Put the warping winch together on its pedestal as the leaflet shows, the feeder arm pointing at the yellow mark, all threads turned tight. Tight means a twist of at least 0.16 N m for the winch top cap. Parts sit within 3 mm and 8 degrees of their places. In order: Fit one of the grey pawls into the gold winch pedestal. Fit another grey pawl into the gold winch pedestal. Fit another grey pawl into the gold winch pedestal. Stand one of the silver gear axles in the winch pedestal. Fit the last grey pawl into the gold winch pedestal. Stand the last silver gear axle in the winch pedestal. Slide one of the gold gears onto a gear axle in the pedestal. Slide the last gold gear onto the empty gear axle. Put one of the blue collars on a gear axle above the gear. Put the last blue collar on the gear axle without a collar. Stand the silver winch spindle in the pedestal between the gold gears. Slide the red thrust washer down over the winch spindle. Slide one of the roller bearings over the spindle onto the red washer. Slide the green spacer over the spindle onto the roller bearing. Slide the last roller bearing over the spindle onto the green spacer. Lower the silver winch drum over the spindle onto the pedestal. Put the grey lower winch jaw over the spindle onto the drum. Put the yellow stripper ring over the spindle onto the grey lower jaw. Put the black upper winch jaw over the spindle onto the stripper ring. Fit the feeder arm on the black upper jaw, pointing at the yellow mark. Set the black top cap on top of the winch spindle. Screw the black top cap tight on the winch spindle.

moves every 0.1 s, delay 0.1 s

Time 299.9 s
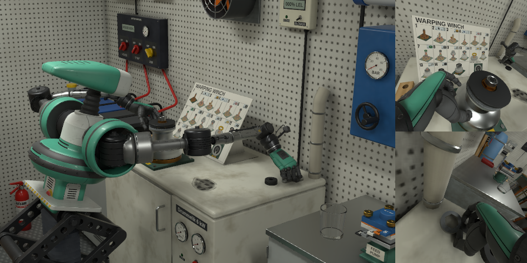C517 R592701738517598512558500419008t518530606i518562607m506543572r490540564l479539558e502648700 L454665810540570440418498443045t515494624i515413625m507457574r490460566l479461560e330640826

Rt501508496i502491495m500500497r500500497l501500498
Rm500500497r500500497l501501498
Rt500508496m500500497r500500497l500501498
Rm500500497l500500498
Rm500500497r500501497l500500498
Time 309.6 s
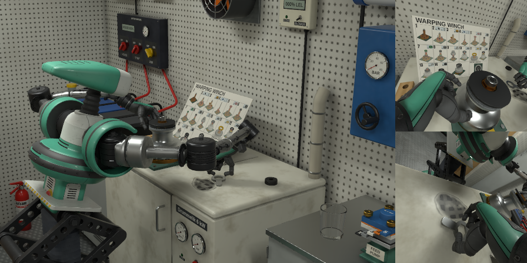C517 R523694734500599516400499507019t517523606i517571608m506544574r490540566l478539559e505644658 L454665810540570440418498443045t515494624i515413625m507457574r490460566l479461560e330640826

R498504498501487499500
hold
hold
hold
R500501500500501500500
R500503500500502500500
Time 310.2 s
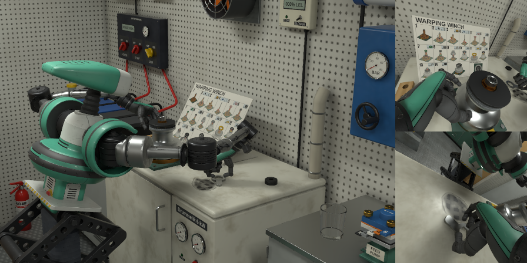C517 R522695734499598517400500492019t517523606i517571608m506544574r490540566l478539559e506645661 L454665810540570440418498443045t515494624i515413625m507457574r490460566l479461560e330640826

R500505500500504500500e499498497
R500505500500504500500
R500504500500504500500
R500506499500503500500
R501506500
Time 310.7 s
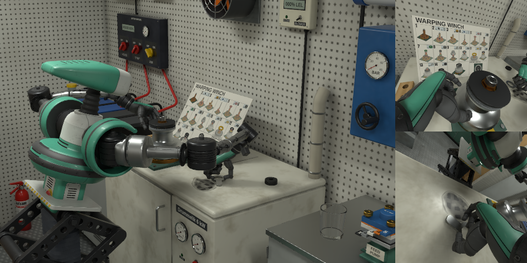C517 R522698734500599517400500498019t517523606i517571608m506544574r490540566l478539559e505645660 L454665810540570440418498443045t515494624i515413625m507457574r490460566l479461560e330640826

R500505500501501500500
R500505500
R500505499
R500505500
R500505500
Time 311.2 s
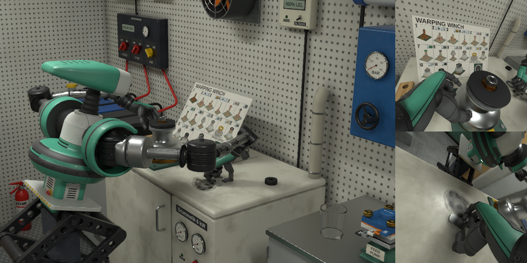C517 R522700734500598518400500499019t517523606i517570607m506544574r490540566l478539559e505646659 L454665810540570440418498443045t515494624i515413625m507457574r490460566l479461560e330640826

R500499500
hold
hold
hold
hold
hold
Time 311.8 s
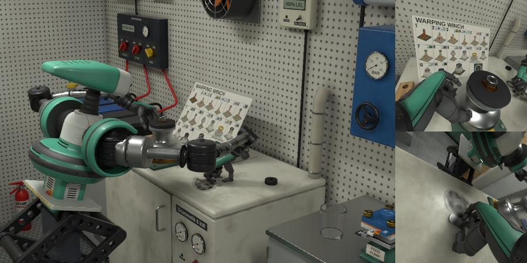C517 R522700734500598518400500499019t517523606i517570608m506544574r490540566l478539559e505646659 L454665810540570440418498443045t515494624i515413625m507457574r490460566l479461560e330640826

Rt500504500i500496500
Rt500505500i500495500
Ri500495500
Ri500495500
Rt500501500i500495500
R500501499t500502500i500501500
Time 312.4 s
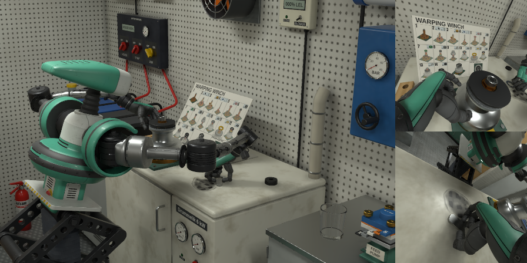C517 R522700734500598518400500499010t517528606i518564608m506543574r490540566l478539559e505646659 L454665810540570440418498443045t515494624i515413625m507457574r490460566l479461560e330640826

Ri500502500
Rt501504498i501494497m500500499
R500500500t502512494i503485493m500500497r500500498l501500498
Rt502519490i504479488r500500497
Rt502520490m500500497r500500497l501501497
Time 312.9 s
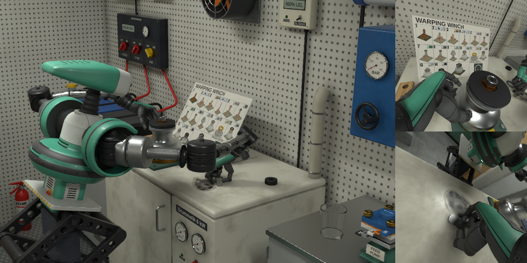C517 R522700733500598518400500499008t518530606i519563607m506543572r490540564l479539558e505646659 L454665810540570440418498443045t515494624i515413625m507457574r490460566l479461560e330640826

Rt502521489i504479488m500500497r500500497
Rm500500497r500500497l500500498
Ri504479487m500500497r500500497l500500498
Rt502521488m500500497r500500497l500500498
hold
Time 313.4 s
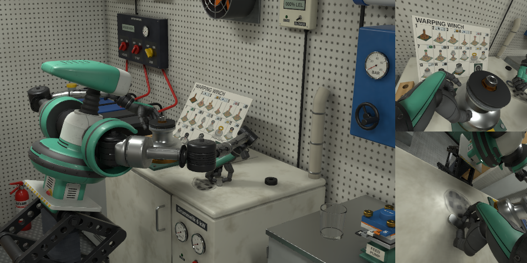C517 R522700733500598518400500499008t518530607i518563608m506544567r490540560l479540554e505646659 L454665810540570440418498443045t515494624i515413625m507457574r490460566l479461560e330640826

R500500500m500500497r500501498l500501498
R500498500
R498492502
R496484505500501500500m500501498r499501499l500501499
R487473512500505501500
R477465520500511501500
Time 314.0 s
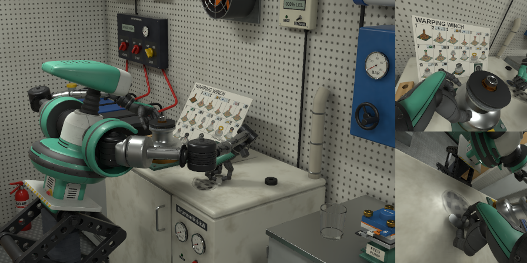C517 R522697734500598518400500499008t519530607i518562608m506544564r490541557l478541552e505645659 L454665810540570440418498443045t515494624i515413625m507457574r490460566l479461560e330640826

R468458528500517502500m500501500r500501499l500500499e499486498
R462456533501521502500e498485496
R459455535501523502500e498483498
R458455536502524502500e498481501
R458456538502523502500
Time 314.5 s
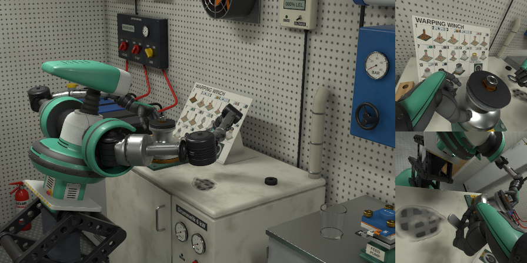C517 R507678748503598517404498528009t519530607i518562608m506545563r490542556l478542551e505639659 L454665810540570440418498443045t515494624i515413625m507457574r490460566l479461560e330640826

R457457539501522502500
R457459541501521501500
R456461542501520500500e496470525
R455465544500519499500e492464532
R454468545499518498500e488461538
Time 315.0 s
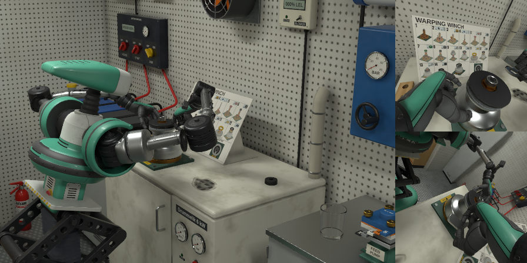C517 R486658768507598516421496561009t519530607i518562608m506545563r490542556l478542551e504628667 L454666810539570440418498443045t515494624i515413625m507457574r490460566l479461560e330639826

R453478545499517498500e485466542
R453482545499515498500e480465542
R459494536499512498500
R468503525500509499500
R481506513
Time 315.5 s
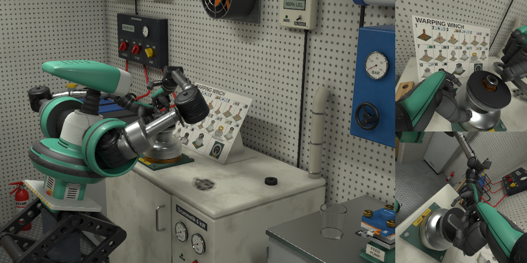C517 R464647789513599510439500579009t519530607i518562608m506545563r490542556l478542551e496610687 L454665811540570440418498443045t515494624i515413625m507457574r490460566l479461560e330640826

Rt500521487r500501500
R499500501
hold
R500499500
R500499500500500499500
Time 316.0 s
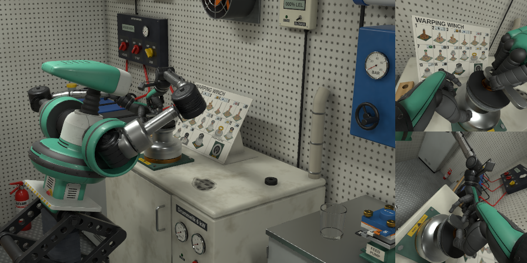C517 R459649792514599510443500582009t519530607i518562608m506545563r490543556l478542551e494609690 L454665810540570440418498443045t515494624i515413625m507457574r490460566l479461560e330640826

R500501500499498499500
R500504500498496498500
R500505500498495498500
R499505500498496498500
R499504500
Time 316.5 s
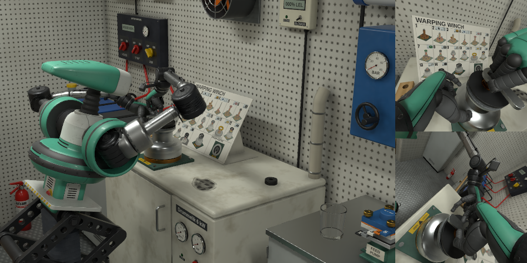C517 R459651792516598508439503579009t519530607i518562608m506545563r490543556l478542551e494610692 L454665811540570440418498443045t515494624i515413625m507457574r490460566l479461560e330640826

R500504500
R500505500
R500505499
R500504499500499500500
R500504499
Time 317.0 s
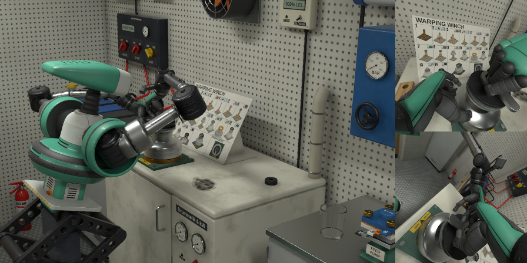C517 R459653792516598508438504578009t519530607i518562608m506545563r490543556l478542551e495611693 L454665810540570440418498443045t515494624i515413625m507457574r490460566l479461560e330640826

R500504500e499498500
R500504500
R500502499t499521487i505478486
hold
R500500499
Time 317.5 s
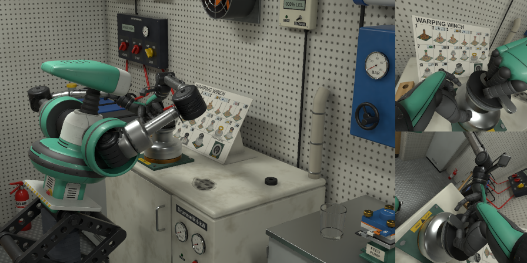C517 R459655792516598508437504578009t518530607i518562608m506545563r490543556l478542551e495611692 L454665810540570440418498443045t515494624i515413625m507457574r490460566l479461560e330639826

R499500499
R498500500
R498500501
R499500502
R500501502
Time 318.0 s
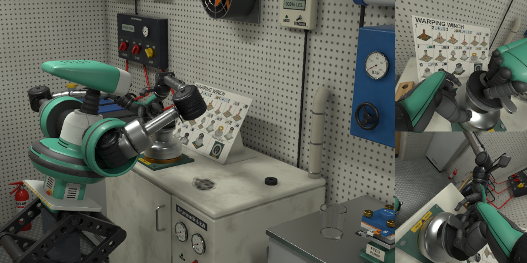C517 R459655792516598508437504578009t517530607i518562609m506545563r490543556l478542551e495611692 L454665810540570440418498443045t515494624i515413625m507457574r490460566l479461560e330639826

hold
R501501501
R500500500
R500500501
hold
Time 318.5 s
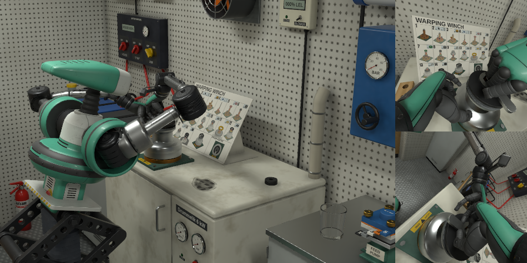C517 R459655792516598508437504578009t517530607i518562609m506545563r490543556l478542551e495611692 L454665810540570440418498443045t515494624i515413625m507457574r490460566l479461560e330639826

hold
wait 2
R500499501
R500498501
hold
R500498501
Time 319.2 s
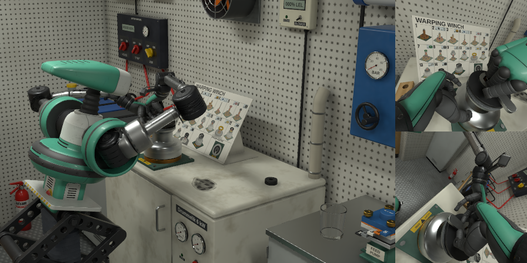C517 R459655792516598508437504578009t518530607i518562609m506545563r490543556l478542551e495611693 L454665810540570440418498443045t515494624i515413625m507457574r490460566l479461560e330640826

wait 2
R499498500500501500500
R498498499500502500500
hold
R499499499
R500500499
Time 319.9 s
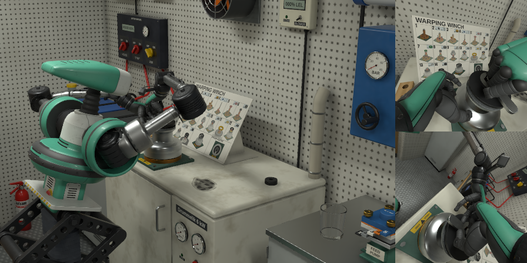C517 R459655792516598507439504579009t517530607i518562609m506545563r490543556l478542551e495610692 L454665810540570440418498443045t515494624i515413625m507457574r490460566l479461560e330639826

hold
R500500500
R500499501
hold
R498499501
hold
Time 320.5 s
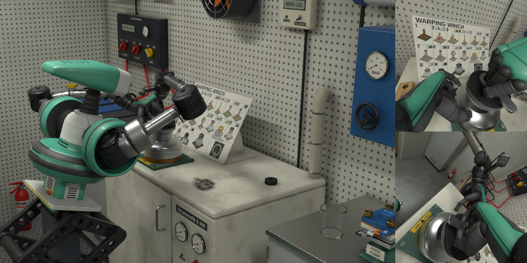C517 R459655792516598507439504579009t517530607i518562609m506545563r490543556l478542551e495610692 L454665810540570440418498443045t515494624i515413625m507457574r490460566l479461560e330639826

R497500500
R498500499
hold
R500500499
hold
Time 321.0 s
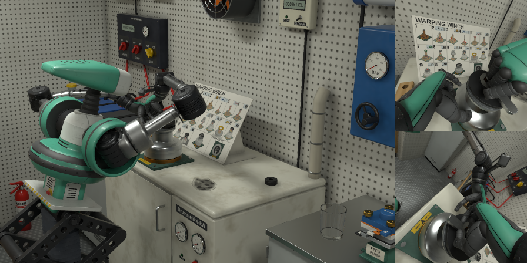C517 R458655792516598507439504579009t517530607i518562609m506545563r490543556l478542551e495610692 L454665810540570440418498443045t515494624i515413625m507457574r490460566l479461560e330639826

hold
R501499500
R501499501
hold
R499500501
